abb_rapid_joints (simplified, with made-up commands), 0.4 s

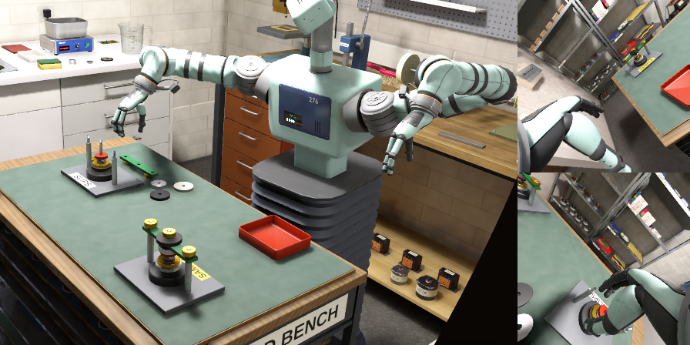R joints 71 78 -45 116 97 -100 93, 517 -274 171, 1 0 -100, 99 -13 1, 47, tips 13 10 105, 20 69 106, 5 69 105. L joints 71 126 -49 111 133 -74 33, 397 460 281, 0 0 -100, -100 0 0, 81, tips 13 10 103, 18 -89 104, 3 -90 105. Torso joints 241. Camera 1547 996 767, -72 -57 -40, -64 76 7
T_ROB_R: MoveAbsJ [71.4,78.3,-45.1,116.4,96.6,-100.2,92.7], v10, fine, tool0;
T_ROB_R: g_MoveTo 46.5;
T_ROB_R: Set_thumb [12.7,9.8,104.7];
T_ROB_R: Set_index [19.7,69.0,105.6];
T_ROB_R: Set_middle [5.1,68.8,105.3];
T_ROB_L: MoveAbsJ [71.1,126.2,-49.3,110.8,133.5,-73.8,33.3], v10, fine, tool0;
T_ROB_L: g_MoveTo 80.6;
T_ROB_L: Set_thumb [12.7,10.3,103.3];
T_ROB_L: Set_index [17.8,-89.1,104.2];
T_ROB_L: Set_middle [3.5,-89.6,105.2];
Set_torso [240.7];

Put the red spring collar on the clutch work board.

T_ROB_R: MoveAbsJ [66.5,79.2,-41.9,103.4,93.6,-91.2,75.0], v200, fine, tool0;
T_ROB_R: g_MoveTo 47.5;
T_ROB_R: Set_thumb [12.8,9.1,104.7];
T_ROB_R: Set_index [19.9,68.6,105.6];
T_ROB_R: Set_middle [5.1,69.3,105.3];
T_ROB_L: MoveAbsJ [71.2,126.3,-49.3,110.8,133.5,-73.8,33.2], v10, fine, tool0;
